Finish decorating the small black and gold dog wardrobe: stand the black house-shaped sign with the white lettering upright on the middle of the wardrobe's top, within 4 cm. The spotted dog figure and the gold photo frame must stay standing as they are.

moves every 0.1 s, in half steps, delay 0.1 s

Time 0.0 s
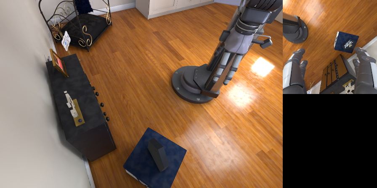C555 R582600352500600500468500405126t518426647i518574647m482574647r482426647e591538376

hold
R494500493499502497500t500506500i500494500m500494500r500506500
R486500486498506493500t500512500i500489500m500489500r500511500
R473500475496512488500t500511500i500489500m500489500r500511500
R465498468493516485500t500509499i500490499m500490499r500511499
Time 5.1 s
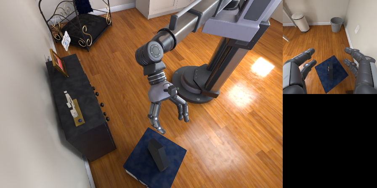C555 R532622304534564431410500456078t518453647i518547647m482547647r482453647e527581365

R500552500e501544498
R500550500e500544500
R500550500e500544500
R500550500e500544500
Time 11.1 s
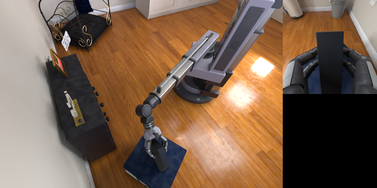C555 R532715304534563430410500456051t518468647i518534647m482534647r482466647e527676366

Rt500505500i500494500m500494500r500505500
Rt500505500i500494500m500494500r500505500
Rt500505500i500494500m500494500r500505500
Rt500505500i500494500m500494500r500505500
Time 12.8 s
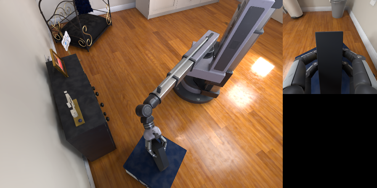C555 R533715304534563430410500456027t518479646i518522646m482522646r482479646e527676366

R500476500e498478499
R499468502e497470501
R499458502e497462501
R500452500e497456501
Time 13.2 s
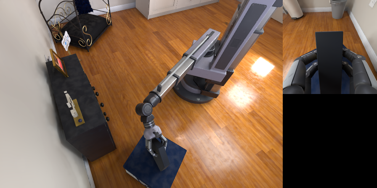C555 R533711304534563430410500456027t518479646i518522646m482522646r482479646e527672366

R500446500e497456503
R500440500e496456505
R500442500e498456506
R500448500e499456502
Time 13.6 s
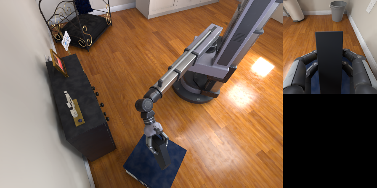C555 R532700304535562429410500456027t518479646i518522646m482522646r482479646e527662366

R500448500e499456502
R500448500e499456502
R499450502e499456502
R499450502e499458502
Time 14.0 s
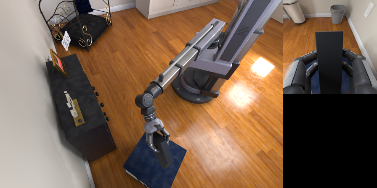C555 R532689304535561429410500456027t518479646i518522646m482522646r482479646e527651366

R500450500e499458502
R500448500e500456500
R500448500e499456502
R500448500e499456502
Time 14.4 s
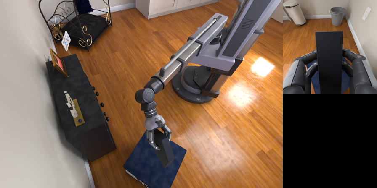C555 R532681304535562429410500456027t518479646i518522646m482522646r482479646e527642366

R500450500e499456502
R500448500e500456500
R500446500e499456502
R500448500e499456502
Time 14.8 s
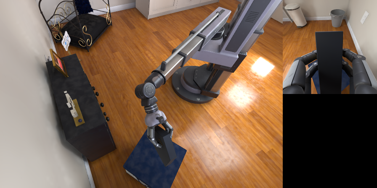C555 R532669304535562429410500456027t518479646i518522646m482522646r482479646e527632366

R499448502e499456502
R500450500e499456502
R500446500e499456502
R502448501e499456502
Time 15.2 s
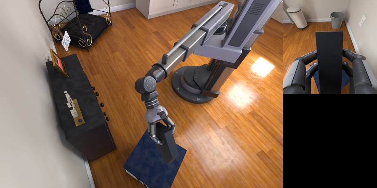C555 R532659304535561429410500456027t518479646i518522646m482522646r482479646e527621366

R499450502e499456502
R500450500e500456500
R500454500e500456500
R500460500e501456496
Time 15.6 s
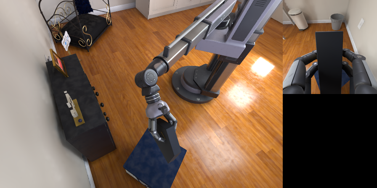C555 R532651304535562429410500456027t518479646i518522646m482522646r482479646e527612366

R500468500e501466498
R500480500e500480500
R499492502
hold
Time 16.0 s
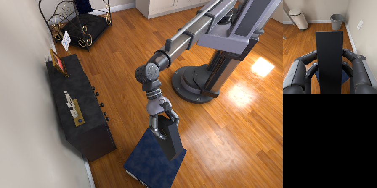C555 R532643304534563431410500456027t518479646i518522646m482522646r482479646e527604366

hold
R500498500
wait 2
R495498507
R486498516
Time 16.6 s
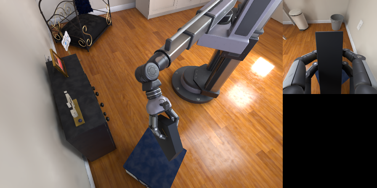C555 R532643304534563430410500456027t518479646i518522646m482522646r482479646e527604366

R471498526t500528486m500462481
R461498537
R450498548
R440498557500498500500
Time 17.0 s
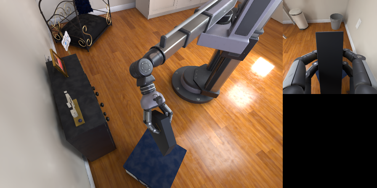C555 R525643311534563430410500456027t518479646i518523646m482523646r482479646e522604371

R431500564
R425500570
R422500573
R419500574
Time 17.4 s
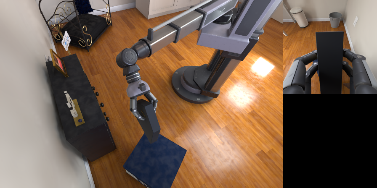C555 R511642325535563431411500455027t518479646i518523646m482523646r482479646e510604383

R422500573
R420502573
R420502573500498500500
R421500569
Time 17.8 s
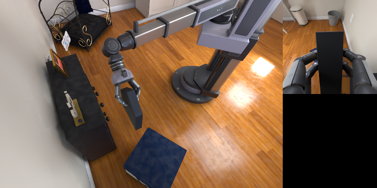C555 R494642341535563431411500455027t518479646i518523646m482523646r482479646e494604397

R419500570
R417502569
R417502567
R418500566
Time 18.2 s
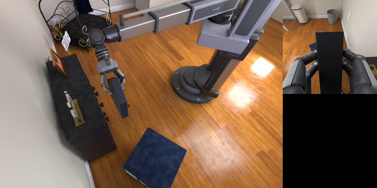C555 R476643357536563431411500454027t518479646i518523646m482523646r482479646e478604410

R416500565
R412500565502498501500
R414500560
R410500558
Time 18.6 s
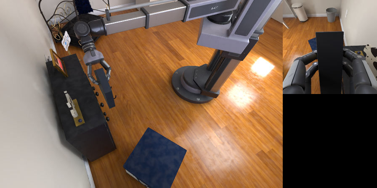C555 R458642371536563431412500453027t518479646i518523646m482523646r482479646e461604422

R411500555
R406500552
R403500547500498500500
R404500541
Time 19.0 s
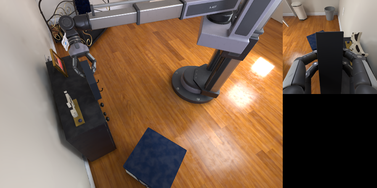C555 R438643383537563432412500453027t518479646i518523646m482523646r482479646e442604432

R403500532
R411500522
R421500511
R432500505
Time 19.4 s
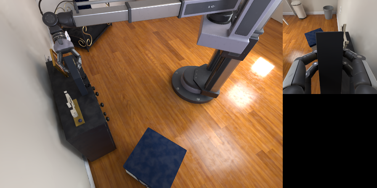C555 R418643390537563432412500452027t518479646i518523646m482523646r482479646e421604438

R443500498
R455500494499498502500
R469500493
R479500494
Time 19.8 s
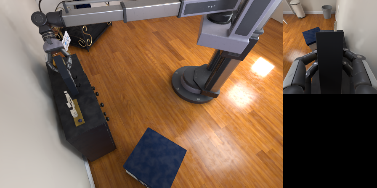C555 R406643389537563432413500452027t518479646i518523646m482523646r482479646e408604438

R489498496
hold
hold
R500500500
R500506500e497508501
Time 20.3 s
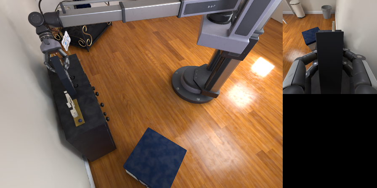C555 R404643389537563432413500452027t518479646i518523646m482523646r482479646e405604437

R500516500e497520501
R500528500e497530501
R500530500e497532501
R500518500t500528486r500536482e498522499
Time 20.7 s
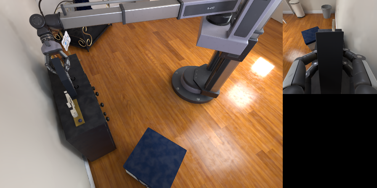C555 R404646389537563432413500452027t518479646i518523646m482523646r482479646e405607437

Re498508499
R500502500501500498500
hold
hold
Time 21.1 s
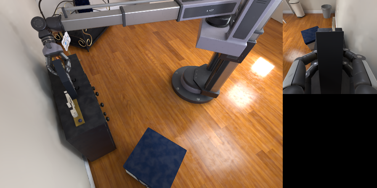C555 R404648389537563432413500452027t519480646i518523646m482523646r482479646e405609437

Rt500519492i500473489m500473489r500525490
Rt500505499i500493499m500493499r500506499
Rt500499500i500501500m500501500r500499500
Rt500499500i500501500m500501500r500499500
Rt500498500i500501500m500501500r500499500
Rt500498500i500501500m500501500r500498500
Rt500493500i500506500m500506500r500492500
Rt500488500i500513499m500513499r500486500
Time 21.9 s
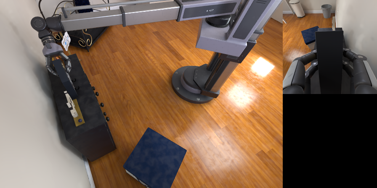C555 R404648389538563432413500452034t519476646i518526647m482526647r482476647e405609437

R500502500t500483500i500516499m500516499r500483500
Rt500483500i500517500m500517500r500482500
Rr500488500
hold
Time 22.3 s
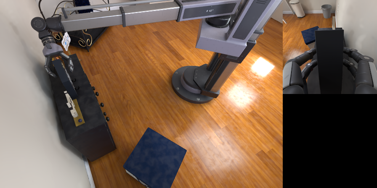C555 R404649389538563432413500452070t519457646i518543647m482543647r482457647e405610437

Ri500502500m500502500
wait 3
R500498500
R500492500e500490500
R500480500e501478498
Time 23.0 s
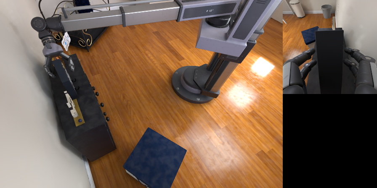C555 R404648389538563432413500452077t519454646i518547647m482547647r482454647e405610437

R500466500e500466500
R500454500e499460502
R500446500e499456504
R500444500e499456504
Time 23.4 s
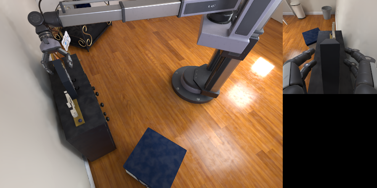C555 R404640389538562432413500452077t519454646i518547647m482547647r482454647e405603437

R500448500e499456502
R500448500e500456500
R500448500e499456502
R500452500e500458500
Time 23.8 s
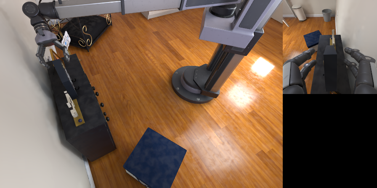C555 R404630389538561431413500452077t519454646i518547647m482547647r482454647e405593438

R500450500e500456500
R500448500e500456500
R500450500e500456500
R500452500e500456500
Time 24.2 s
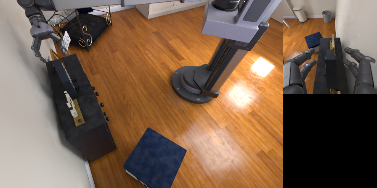C555 R404620389538561431413500452077t519454646i518547647m482547647r482454647e405583438

R500450500e500456500
R500454500e501456498
R500464500e504458495
R501478498e501472496
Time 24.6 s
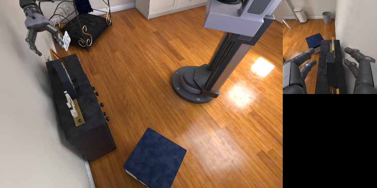C555 R404610389538562432413500452077t519454646i518547647m482547647r482454647e405573437

hold
hold
hold
hold
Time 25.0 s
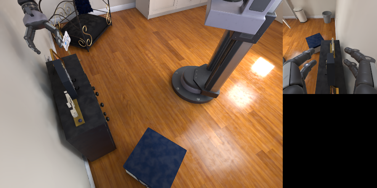C555 R404608388538563432413500452077t519454646i518547647m482547647r482454647e405570437

hold
hold
hold
hold
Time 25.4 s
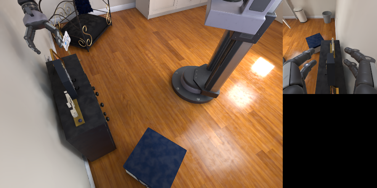C555 R404608388538563432413500452077t519454646i518547647m482547647r482454647e405570437

hold
hold
hold
hold
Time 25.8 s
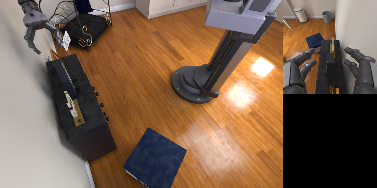C555 R404608388538563432413500452077t519454646i518547647m482547647r482454647e405570437

done
